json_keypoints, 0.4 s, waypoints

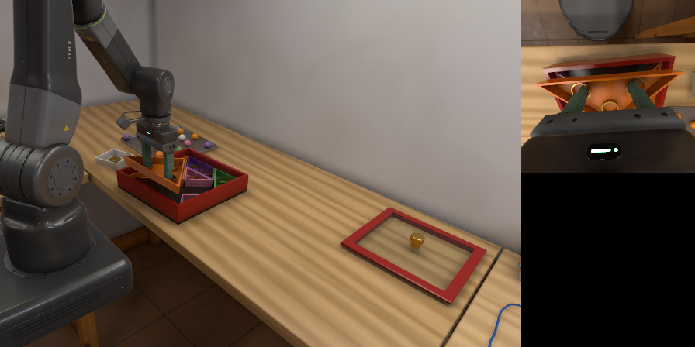R 359 79 93, 0 0 -100, -8 100 1, 77. Base. Camera -121 -704 538, 67 59 -44, 69 -72 9
{"arm": {"points": [358.9, 78.4, 212.8, 362.4, 30.8, 92.5, 355.0, 127.1, 93.0]}, "base": [0.0, 0.0, 0.000]}

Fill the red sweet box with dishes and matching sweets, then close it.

{"arm": {"points": [356.1, 78.4, 204.4, 360.0, 31.7, 84.1, 351.9, 126.2, 84.6]}, "base": [0.0, -0.1, 0.000]}
